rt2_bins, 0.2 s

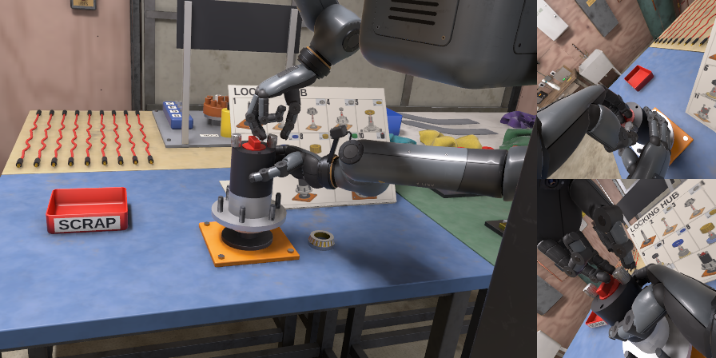R 478 18 164, 41 87 -26, 91 -43 0, 77, tips 17 1 124, 28 94 125, 6 95 125, -17 94 121. L 471 -15 238, 0 0 -100, -48 -88 0, 27, tips 17 -25 124, 25 -68 125, 6 -69 125, -13 -40 66. Base. Camera -294 539 505, 76 -55 -36, -56 -83 8

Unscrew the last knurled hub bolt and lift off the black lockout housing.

0 128 128 128 128 128 128 90 128 128 128 128 128 128 128 128 128 128 128 128 127 128 127 128 129 44 184 128 128 128 128 128 128 128 128 128 128 128 128 128 128 128
